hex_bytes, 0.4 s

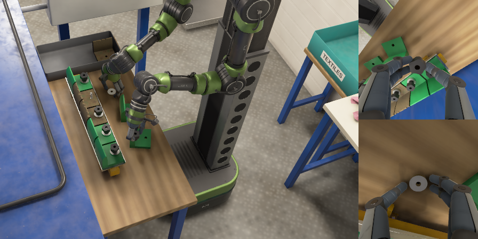R -139 1580 1370, 2 100 -1, 83 -2 -56, 45, tips 0 -32 145, 12 31 147, -12 31 147. L -14 1421 1020, 0 100 0, -39 0 -92, 25, tips 0 21 145, 12 -20 146, -12 -21 146. Base. Camera 2438, 9 79 61, 99 -11 0

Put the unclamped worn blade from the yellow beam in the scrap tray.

7997F25427E0803672A44800800800800800800800800800800800800800800800EBE80081080F8008008008008047F3800800800
